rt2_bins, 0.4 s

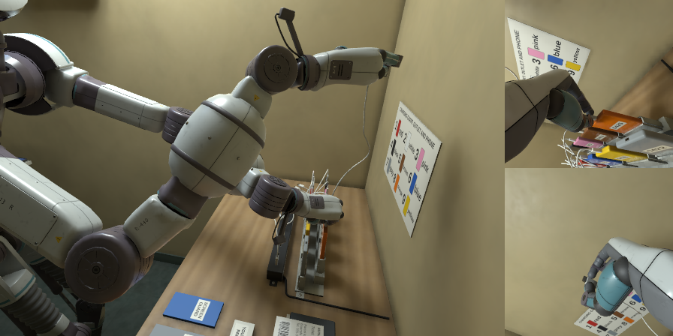R 938 -168 660, 70 72 -2, 72 -70 -1, 2, tips 25 42 134, 27 73 135, 9 56 79. L 904 -131 214, 35 56 -75, -93 19 -30, 0, tips 16 -48 154, 25 -67 156, 9 -54 84. Base. Camera 610 -799 718, 10 89 -44, 99 -10 2

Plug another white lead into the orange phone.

0 128 128 128 128 128 128 255 128 128 128 128 128 128 128 128 128 128 128 128 128 128 128 255 129 125 128 129 131 127 128 128 125 128 128 128
